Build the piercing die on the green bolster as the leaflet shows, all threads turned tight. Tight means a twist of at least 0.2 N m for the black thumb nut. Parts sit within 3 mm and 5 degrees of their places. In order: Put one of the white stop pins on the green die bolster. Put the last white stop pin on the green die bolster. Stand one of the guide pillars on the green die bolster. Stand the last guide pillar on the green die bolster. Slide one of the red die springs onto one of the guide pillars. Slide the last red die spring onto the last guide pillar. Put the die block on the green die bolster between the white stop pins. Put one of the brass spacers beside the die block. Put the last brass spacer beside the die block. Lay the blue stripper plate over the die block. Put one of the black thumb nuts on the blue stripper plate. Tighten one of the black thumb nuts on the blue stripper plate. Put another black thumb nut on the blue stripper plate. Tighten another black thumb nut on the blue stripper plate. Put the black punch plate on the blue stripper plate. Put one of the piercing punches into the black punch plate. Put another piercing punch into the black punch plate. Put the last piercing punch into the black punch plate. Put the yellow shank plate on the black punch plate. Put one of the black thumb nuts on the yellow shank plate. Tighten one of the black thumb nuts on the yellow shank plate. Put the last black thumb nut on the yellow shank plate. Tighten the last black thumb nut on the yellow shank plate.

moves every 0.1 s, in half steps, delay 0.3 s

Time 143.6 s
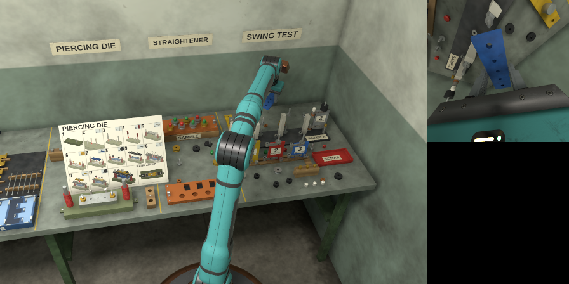C541 R578770638515595527411501546044

R390474395500460500500
R389476396500460500500
R389478399500460500500
R387480400499460501500
R386482399499460501500
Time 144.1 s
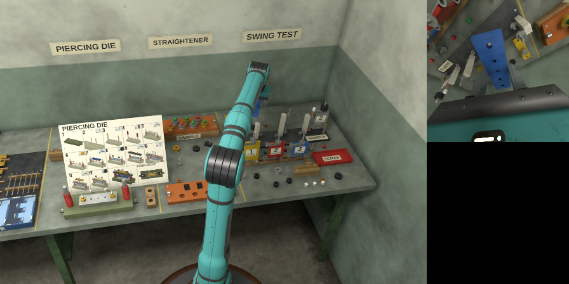C541 R557765617507595530402501520044

R385484400499460501500
R385484400501462501500
R383486401501462501500
R382488403500462503500
R382488403499460501500
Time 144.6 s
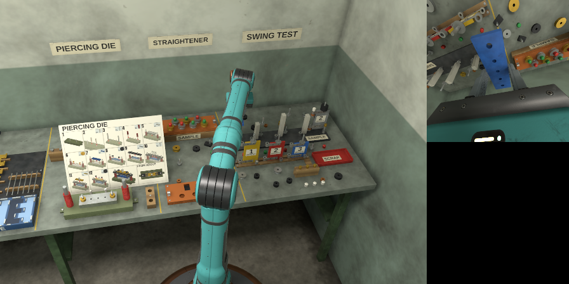C541 R534763597498595530400501491044

R382490406499460501500
R382492406500460500500
R380492407499460501500
R379494406499460501500
R377494407500460503500
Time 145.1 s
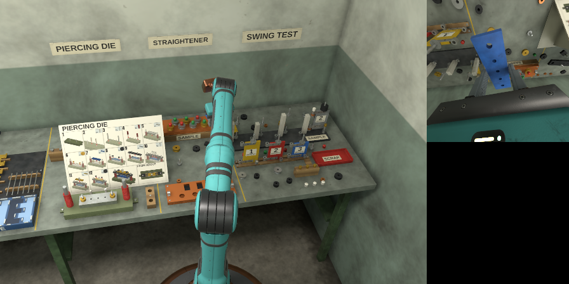C541 R510761577490595529407501464044

R379496408500460503500
R377496410500460503500
R377498410499460501500
R376500411499462501500
R376502414499462501500
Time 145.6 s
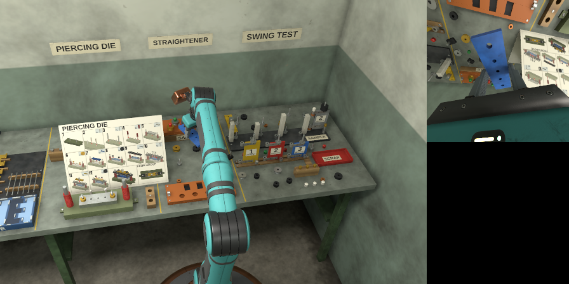C541 R486761559482595525420500440044

R374502415500460503500
R373504417500460503500
R372506418499460501500
R372508418499460501500
R370512422499460501500
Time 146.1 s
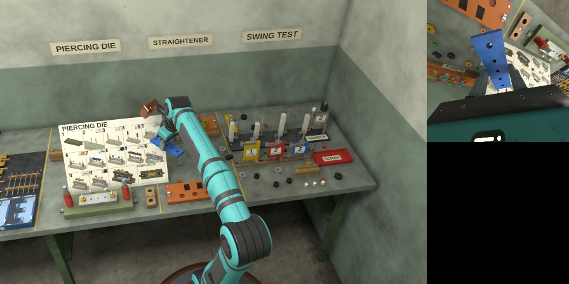C541 R461762542476595519440500420044

R369514424499460501500
R369520427499460501500
R367524431499460501500
R367530436499460501500
R367538442499460501500
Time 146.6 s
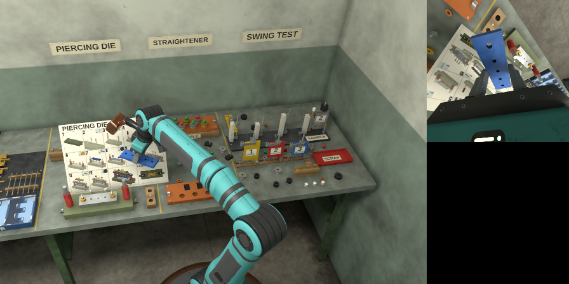C541 R435765526472595511465500406044

R369552451499462501500
R376568461499462501500
R392588477499462501500
R413604490499462501500
R441606499499464501500
